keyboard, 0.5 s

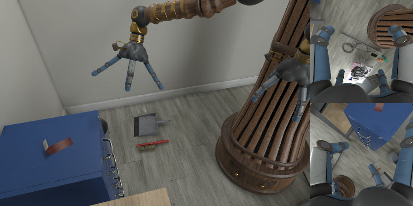R -122 560 727, -23 84 -49, -13 47 87, 93, tips 0 -62 179, 146 0 158, 0 50 179, -146 0 158. L 502 565 639, -2 100 2, -6 -2 100, 195, tips 0 110 179, 110 0 179, 0 -110 179, -110 0 179. Camera 1502, -1 68 73, 100 1 0

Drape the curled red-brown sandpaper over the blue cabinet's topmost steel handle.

R> a52 f11 s40 k11 e18 l1 x48 thumb 0 21 0 middle 0 -20 0
